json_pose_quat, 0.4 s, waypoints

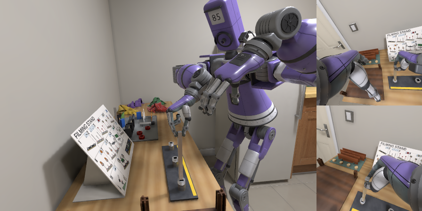R 579 236 1037, 21 36 -91, 92 -39 5, 3, tips 15 33 124, 16 57 126, 6 45 62, -11 43 56. L 528 373 1161, 0 -26 -97, -100 0 0, 96, tips 15 12 123, 21 -106 124, 4 -106 125, -13 -107 122. Base. Camera 871 710 1283, -41 -88 -25, -90 44 -6
{"right": {"position": [0.579, 0.236, 1.037], "rotation": [0.094, -0.811, -0.546, -0.190], "gripper": 0.003, "thumb": [0.015, 0.033, 0.124], "index": [0.016, 0.057, 0.126], "middle": [0.006, 0.045, 0.062], "ring": [-0.011, 0.043, 0.056]}, "left": {"position": [0.528, 0.373, 1.161], "rotation": [0.092, 0.701, -0.701, 0.094], "gripper": 0.096, "thumb": [0.015, 0.012, 0.123], "index": [0.021, -0.106, 0.124], "middle": [0.004, -0.106, 0.125], "ring": [-0.013, -0.107, 0.122]}, "base": [0.000, 0.000, 0.000]}

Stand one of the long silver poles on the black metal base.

{"right": {"position": [0.577, 0.235, 1.036], "rotation": [0.095, -0.815, -0.536, -0.200], "gripper": 0.000, "thumb": [0.016, 0.045, 0.120], "index": [0.018, 0.044, 0.121], "middle": [0.006, 0.045, 0.063]}}
